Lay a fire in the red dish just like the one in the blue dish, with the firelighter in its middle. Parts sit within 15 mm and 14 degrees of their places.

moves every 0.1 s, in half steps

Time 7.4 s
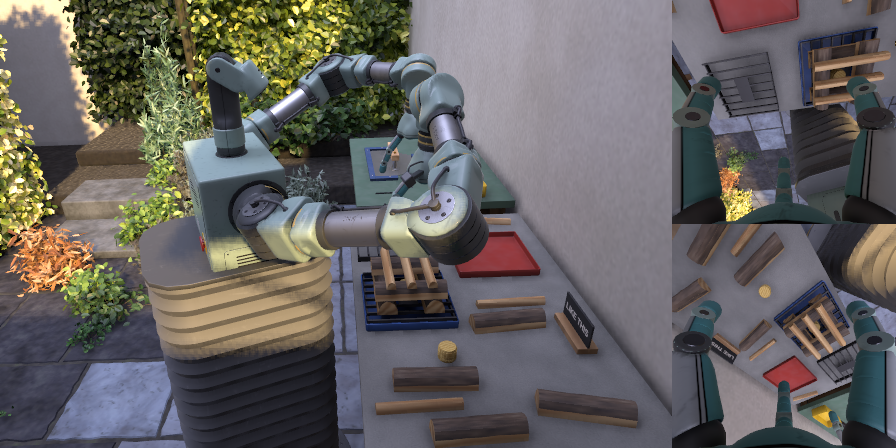C527 R545612473500600500463500593142t500418647i571541647m429541647e538582409 L549617553500600500537500407142t500582647i571459647m429459647e497565601

R496498502 L496498502
B500501506
B501504520
R496496502 B502508539
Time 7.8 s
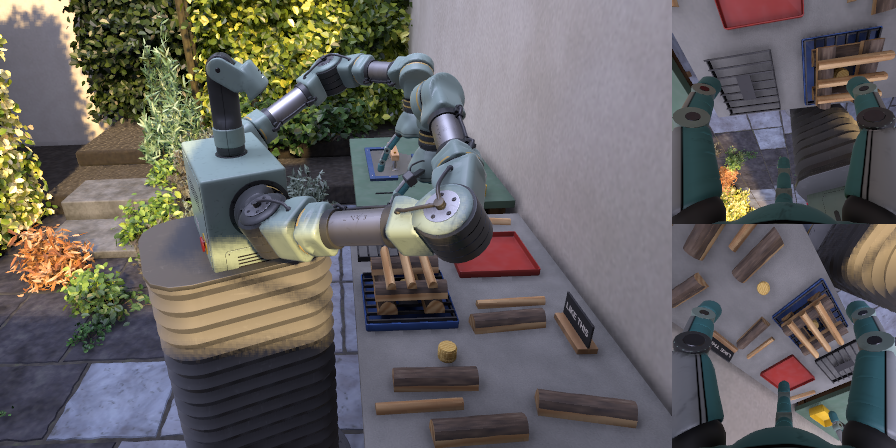C527 R546613476500600501460499591142t500418647i571541647m429541647e540582412 L547617557500600501540501408142t500582647i571459647m429459647e495565602

B503511555
B503513563
B503513563
B503512555
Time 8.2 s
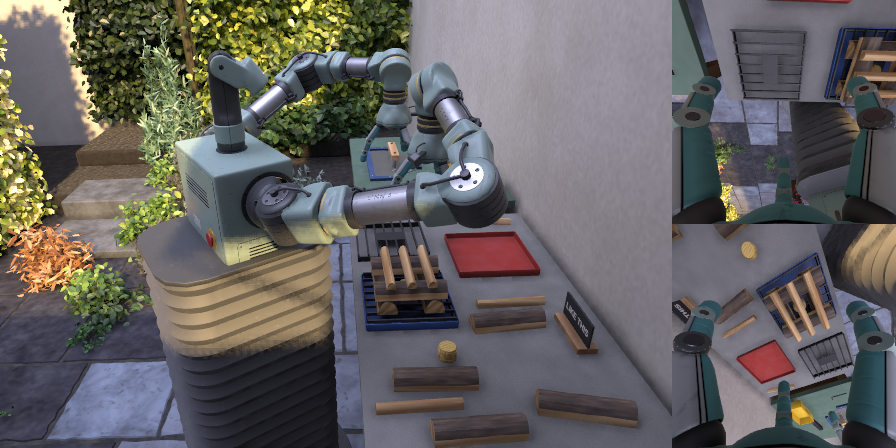C527 R548612502500600500445500583142t500418647i571541647m429541647e553582435 L536617582500600500555500416142t500582647i571459647m429459647e478565616

B502508539
B501504520
B501501514
B505502524
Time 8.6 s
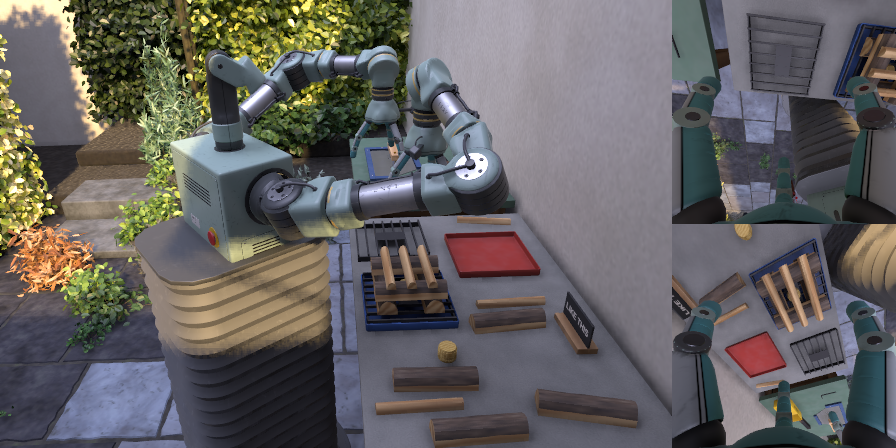C527 R548612510500600500439500579142t500418647i571541647m429541647e558582446 L530617588500600500560500420142t500582647i571459647m429459647e469565621

B509504543
B512506558
B513507566
B513506564
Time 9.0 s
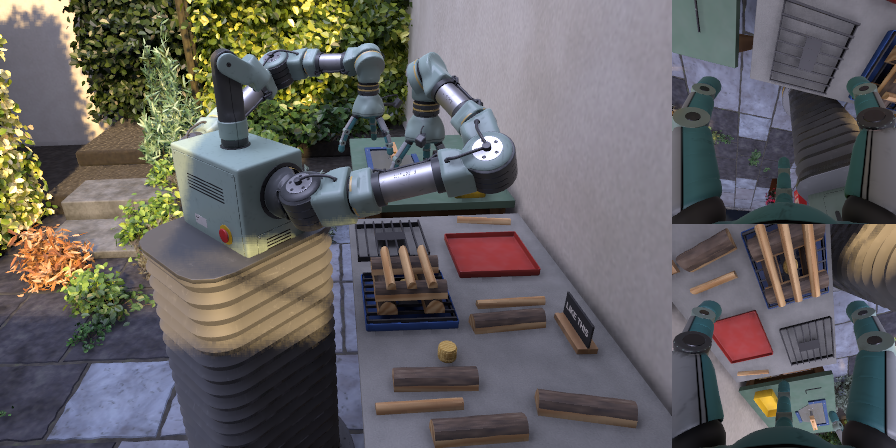C527 R550613534500600500427500569142t500418647i571541647m429541647e569582470 L520617609499600500572500431142t500582647i571459647m429459647e455565629

B511505553
B507503537
B503502517
hold
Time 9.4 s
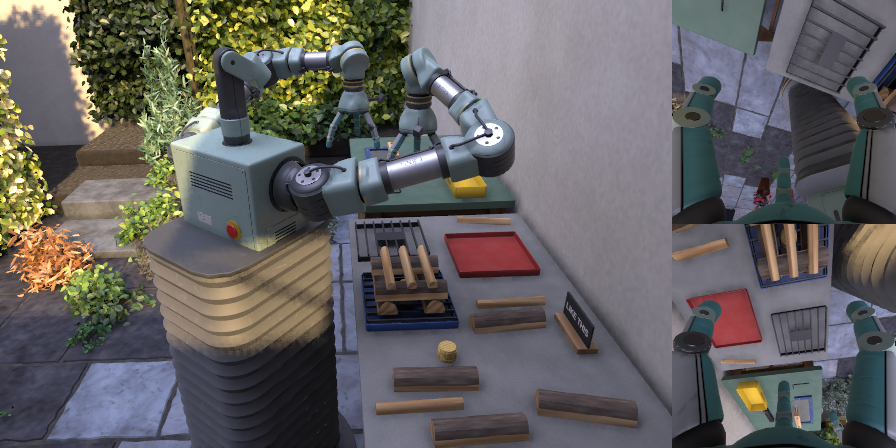C527 R548612546500600500421500562142t500418647i571541647m429541647e575582487 L512617618500600500578500437142t500582647i571459647m429459647e444565633

hold
hold
L498500504
hold
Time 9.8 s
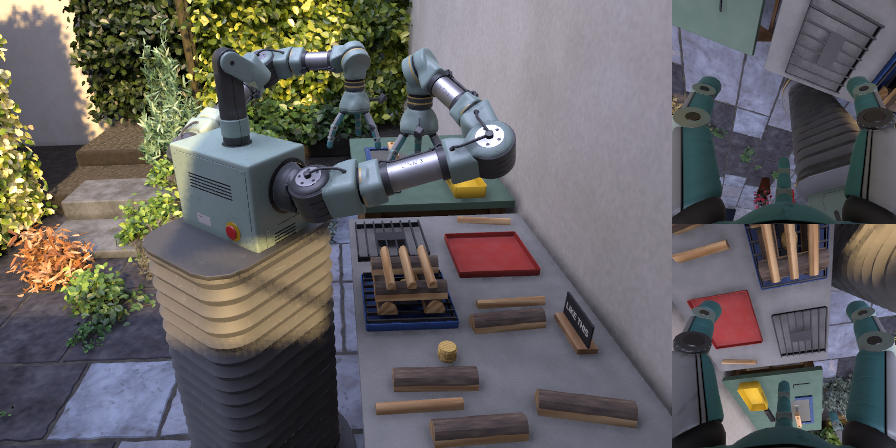C527 R549612546500600500422500562142t500418647i571541647m429541647e574582487 L513617617500600500578500437142t500582647i571459647m429459647e444565633

hold
hold
hold
R494488504500498500500t500504500i497498500m503498500 L487498511500496500500
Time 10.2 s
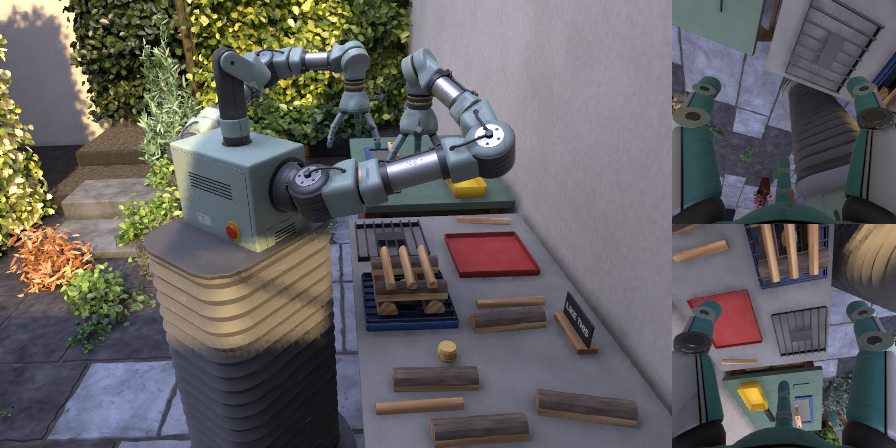C527 R549612546500600500422500562142t500418647i571541647m429541647e574582487 L513617617500600500578500437142t500582647i571459647m429459647e444565633

R493482515500494500500t500512500i490494500m510494500 L476498532500492500500
R490484529500488500500i490494500m510494500 L456498561500484500500
R485496539500484500500t500510499i491495499m509495499 L442498582500478500500
R483524547500480500500t500507499i491495499m509495499 L431498595500472500500
